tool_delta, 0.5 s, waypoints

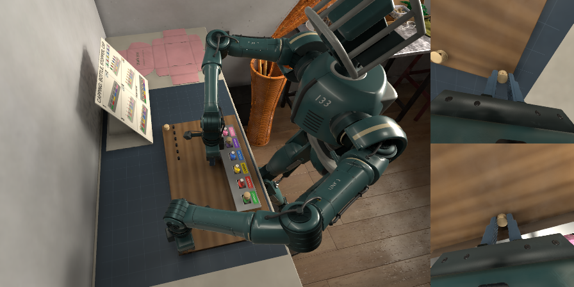R -12 873 619, 0 100 0, -11 0 99, 21. L -94 875 302, 0 100 0, 31 0 -95, 21. Base. Camera 914, 0 78 62, 100 0 0

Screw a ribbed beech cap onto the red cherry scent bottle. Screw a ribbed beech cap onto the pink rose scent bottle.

R480536461500499381479 L560466478501500396479 B499500500
